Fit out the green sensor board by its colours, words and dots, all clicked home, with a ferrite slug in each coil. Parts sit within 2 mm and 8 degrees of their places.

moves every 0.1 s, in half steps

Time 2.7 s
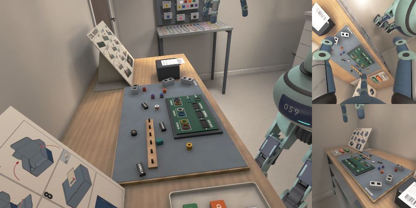C531 R556523436500600500547500412142t500418647i571541647m429541647e632436402

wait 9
R498500498t500501500i499500500m501500500
R493504491500502500500t500512500i490494500m510494500
R485510481500504500500
R475520464500508500500t500510499i491495499m509495499
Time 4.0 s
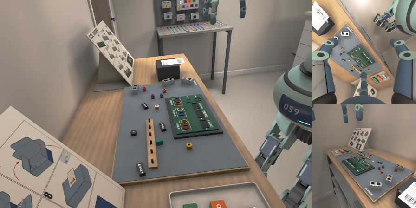C531 R555524434500600500546500411134t500425647i565537647m435537647e632436402

R466526449500510502500t500507499i491495499m509495499
R460528441500512502500t500506500i490495500m510495500
R461530435500512500500t500506500i490494500m510494500
R463532431500512500500t500506500i489494500m511494500
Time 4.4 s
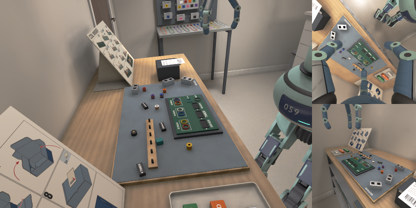C531 R548529423500600500539500408109t500435647i553531647m447531647e626437403

R468532427500512502500t500507500i490494500m510494500
R472530426498514502500t500508500i490494500m510494500
R472530424498514500500t500508500i490494500m510494500
R474532422498512500500t500509500i490494500m510494500
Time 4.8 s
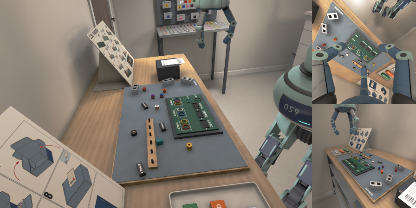C531 R540537405501600501528501404082t500445646i540523647m460523647e619439402

R478532420498512502500t500509500i490494500m510494500
R484530419498512502500t500511500i490494500m510494500
R489530415498512502500t500512500i490494500m510494500
R491532413498514500500t500512500i496497500m504497500
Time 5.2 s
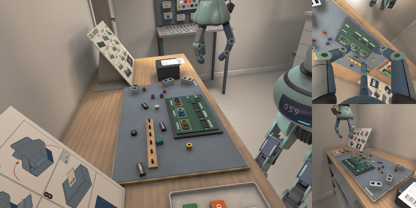C531 R536544387500600501519501402055t500458647i528516647m472516647e612441399

R493532411498514500500t500512500i496498500m504498500
R499532410498512500500t500503500i495497499m505497499
R503530410498512500500t500513495i479488491m521488491
R507530412498512500500t500505499i495497498m505497498
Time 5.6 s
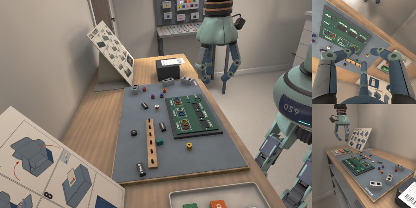C531 R535550370500600501510500401042t500467646i523513646m477513646e605444393

R509530412498512502500t500517494i483491491m517491491
R513530415498512502500t500498503i511506505m489506505
R516528421500512500500
R515520439500508500500
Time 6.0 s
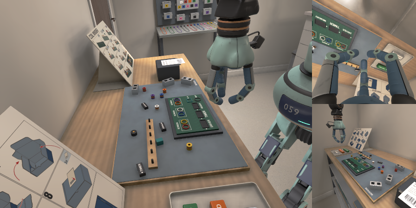C531 R538558349500600501500501400029t500475646i518510645m482510645e601448385

R509512461498504500500t500497501
R505508482
R502502496498502500500i501501500m499501500
hold
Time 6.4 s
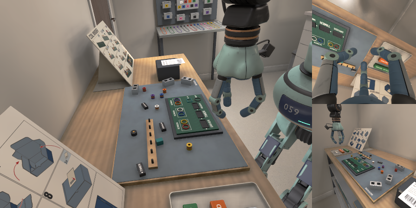C531 R540560343500600500497500400040t500472647i524514647m476514647e600449383

hold
R500500500 B500500499
B501500491
B502499477
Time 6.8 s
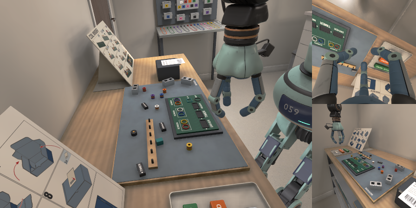C531 R539559344500600500496500400040t500472647i524514647m476514647e600449383

B502498461
B503497448
B504496439
B505496433
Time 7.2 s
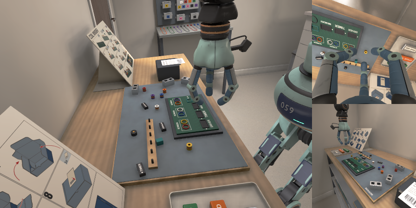C531 R529559360500600500481500402040t500472647i524514647m476514647e596449389

B505496432
B504496435
R500500500 B503497442
B503497453
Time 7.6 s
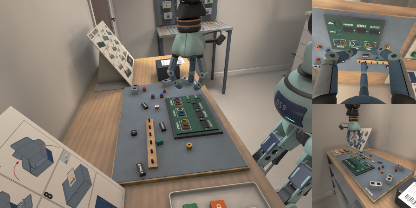C531 R520560383500600500462500407040t500472647i524514647m476514647e591449398

B503498466
B501499484
hold
hold
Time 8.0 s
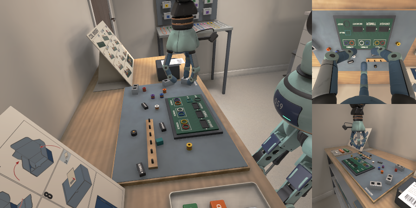C531 R518560391500600500456500410040t500472647i524514647m476514647e590449402

hold
hold
hold
hold
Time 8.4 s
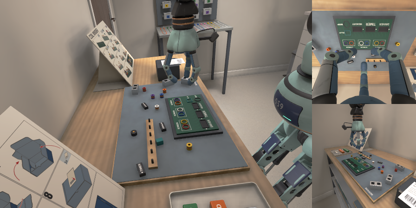C531 R518559390500600500456500410040t500472647i524514647m476514647e590449401

R500500502500502500500t500499500
R495500508500512500500t500498500i502501500m498501500
R489500515500526498500t500498500
R478504526500548498500
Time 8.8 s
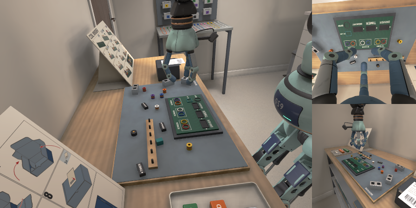C531 R517559392500600500450500413042t500471647i525515647m475515647e589449402

R469510538500566500500t500499500
R466514546500576500500
R464514549500582500500
R464516549500582500500
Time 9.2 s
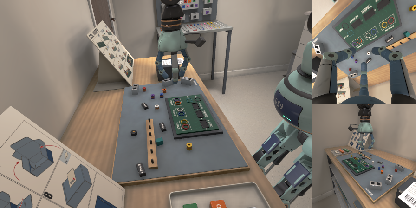C531 R510562401501600500410501455045t500470647i526515647m474515647e583453405

R464516549500582500500
R464516549502582500500
R464516547502582500500
R464516547502582500500
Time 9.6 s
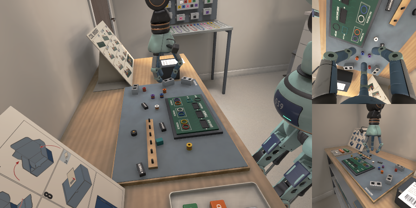C531 R502566412502600499401502516045t500470647i526515647m474515647e576459409

R464516549502584502500
R464518549500584502500
R464518549500582500500
R464518549502584500500
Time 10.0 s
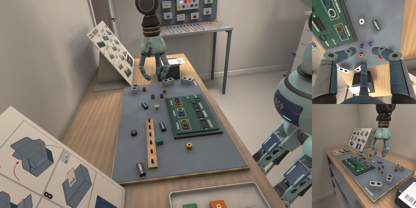C531 R494569423502600499431502572045t500470647i526515647m474515647e569465414

R464518547502582500500
R464520547500582500500
R464522547502582502500
R466524548502584502500
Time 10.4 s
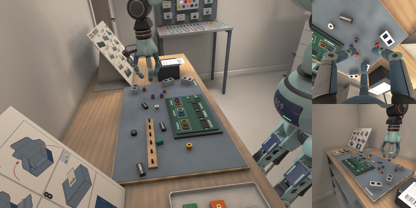C531 R486574434502600499486501599045t500470647i526515647m474515647e562474419

R469526544502582500500
R471532538500578500500
R478536528500572502500
R487532515502556502500
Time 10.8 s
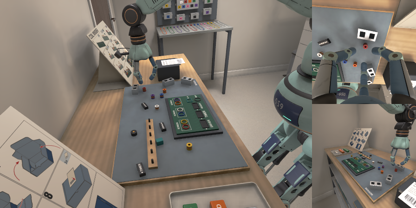C531 R480581442501600499544500590045t500470647i526515647m474515647e557484424

R496524506502536500500
R500514500500518500500
hold
hold
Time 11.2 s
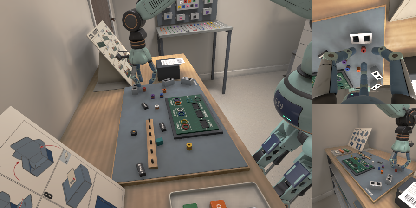C531 R479584443501600499559500581045t500470647i526515647m474515647e556486425

hold
R500516500t500512500i489494500m511494500
R498534498
R498538498502500502500t500513500i488493500m512493500
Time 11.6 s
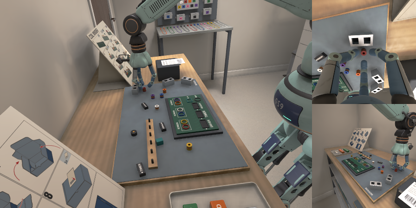C531 R479589442501600499559500581025t500480647i518511647m482511647e555488425

R498530498t500505500i496498499m504498499
R500520498500500500500t500505498i493496497m507496497
R500510500t500505500i495497500m505497500
R498502500t500503499i495497498m505497498
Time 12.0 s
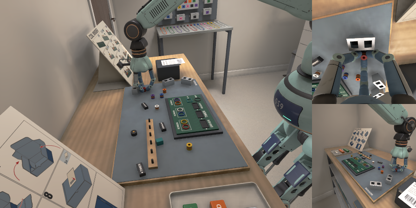C531 R479592442501600500559500581012t500486647i512507647m488507647e554490425

Rt500506497i492495495m508495495
Rt500510494i486492491m514492491
Ri487493492m513493492
R500498500i488493493m512494493
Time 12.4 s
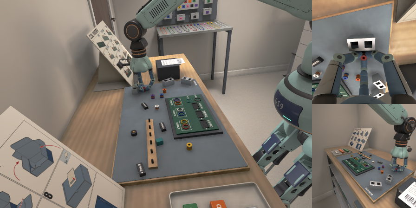C531 R479592442501600500559500581009t500487645i511506645m489506645e554490425

R502484498
R507472489
R519468461m511493493
R533472434
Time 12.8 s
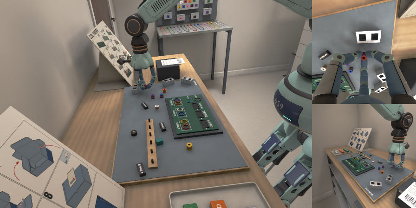C531 R482587436500600500559500581009t500487645i511506645m490506645e556484422

R543480417
R547488409
R547494407
R547496405
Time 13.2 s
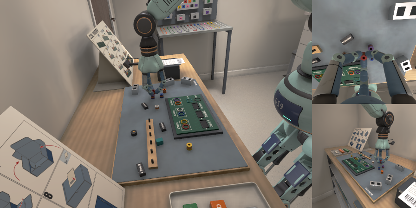C531 R492584417500600500559500581009t500487645i511506645m489506645e562473413

R547496405
R549498406
R547498407
R547498407
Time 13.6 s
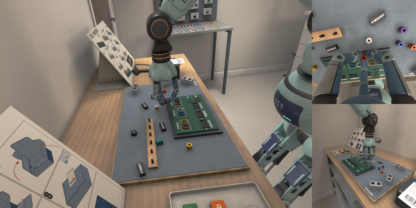C531 R501584399500600500559500581009t500487645i511506645m489506645e568466403

R547500405
R547500409
R545502413
R540502421
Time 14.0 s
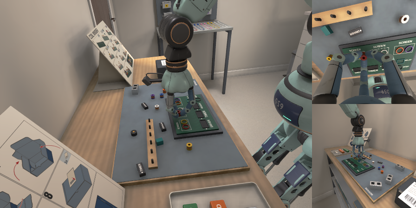C531 R513584376500600500559500581009t500487645i511506645m489506645e573462394

R531504440
R521506462
R509504483
hold
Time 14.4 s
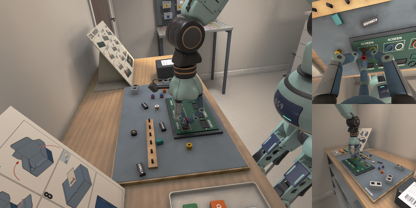C531 R517585369501600500559500581009t500487645i511506645m489506645e575461390

R498500500498500500500
hold
hold
R502508500
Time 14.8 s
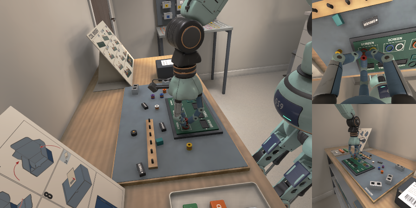C531 R516585369501600499559500581009t500487645i511506645m489506645e575462390

R502516502
R500518502
R500514500
hold
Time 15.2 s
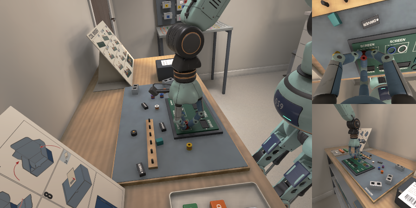C531 R517588369501600499559500581009t500487645i511506645m490506645e573463389

hold
hold
Rt500507497i491495495m508495496
Rt500503499i497498499m503498499
Rt500499500i501501500m499501500
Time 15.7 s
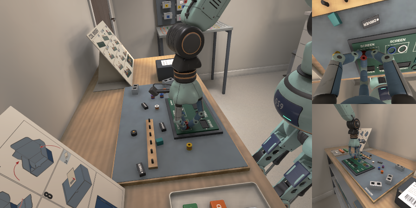C531 R517588369501600499559500581011t500486646i511506646m489506646e573463389

Rt500497500i503502500m498502500
Rt500496499i503502499m497502499
Rt500497500
Rt500498500i503501500m497501500
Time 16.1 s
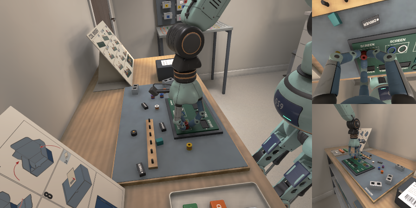C531 R517588369501600499559500581018t500482646i515508645m486508645e573463389

Rt500498501i503502501m497502501
hold
R500490500502500500500m498501501
R502478502i502501502
R506476506t500499500i501501501
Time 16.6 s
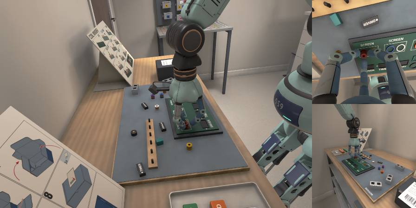C531 R517587369500600500559500581022t500481646i517510646m484510646e575462390

R509484511
R511494517m499501501
R513502519
R507512513
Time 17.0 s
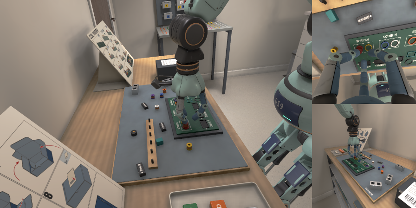C531 R519584372500600500559500581024t500480646i517510647m483510647e577459391

R502518502
R500522498
R500528500t500498502
R502528502t500496503
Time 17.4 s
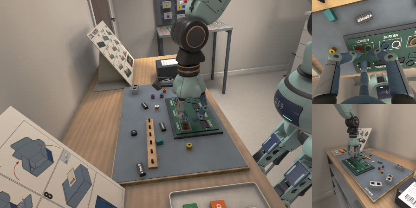C531 R519586372499600499558501581022t500484643i517510647m482510647e576460391

R504526504502500498500t500494504
R504514506t500493505
R504498506t500492506
R504488504t500493505
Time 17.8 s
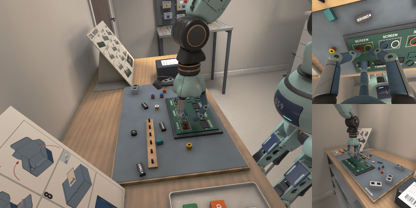C531 R519585373499600499558501581024t500481646i517510647m482510647e577459392

R502482502t500494503
R500486500t500499500
Rt500503498
R500500500
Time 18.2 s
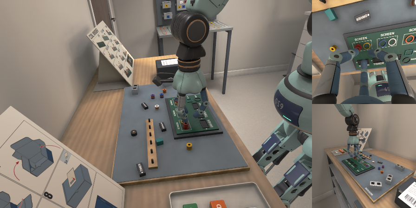C531 R519582373500600500558500581027t500477648i517510647m482510647e578458392

hold
R500500498t500496499i505502500m496502500
R499496488t500491499i509505500m491505500
R496494472
R494494447
